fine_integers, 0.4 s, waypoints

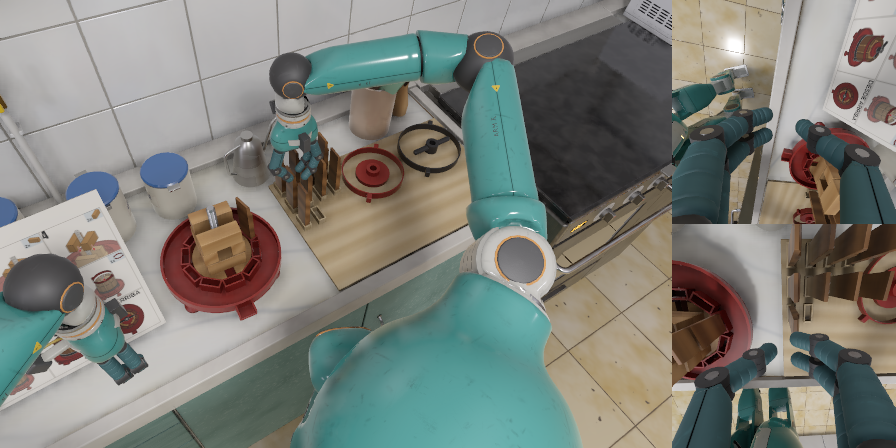R 466 -278 197, 0 -3 -100, -29 -96 2, 12, tips 0 -15 146, 12 14 146, -12 14 146. L 399 166 222, 2 -9 -100, 98 -19 4, 22, tips 0 20 145, 12 -19 147, -12 -19 146. Base. Camera 26 197 924, 33 -48 -81, -77 -64 6
46605,-27833,19657,30824,-4587,30,1223,0,-1534,14557,1152,1387,14634,-1151,1409,14638,39928,16598,22169,23605,19481,-573,2209,0,2021,14529,1151,-1904,14652,-1151,-1891,14636,0,0,0

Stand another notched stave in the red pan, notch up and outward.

46077,-29620,17669,30739,-5187,70,1231,0,-1530,14562,1151,1399,14629,-1152,1394,14615,39947,16639,22168,23606,19484,-569,2238,0,2026,14536,1152,-1940,14662,-1151,-1927,14646,4,0,0
